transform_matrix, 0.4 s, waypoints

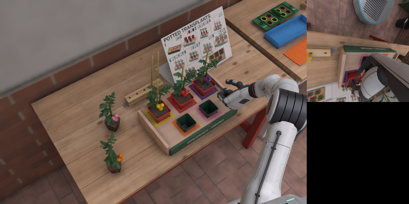R 685 -328 935, 93 1 -37, -31 56 -77, 21, tips 22 38 176, 22 98 178, 9 62 105, -14 57 94, -30 55 84. Base. Camera -43 339 2119, 54 -22 -82, -37 -93 0
matrix: -0.202 -0.309 0.929 0.685 -0.829 0.560 0.007 -0.328 -0.522 -0.769 -0.369 0.935; gripper: 0.021; thumb: 0.022 0.038 0.176; index: 0.022 0.098 0.178; middle: 0.009 0.062 0.105; ring: -0.014 0.057 0.094; little: -0.030 0.055 0.084
base: 0.000 0.000 0.000

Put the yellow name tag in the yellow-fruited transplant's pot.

matrix: -0.166 -0.184 0.969 0.635 -0.868 0.493 -0.055 -0.465 -0.467 -0.850 -0.242 0.915; gripper: 0.022; thumb: 0.022 0.036 0.176; index: 0.022 0.097 0.178; middle: 0.009 0.062 0.106
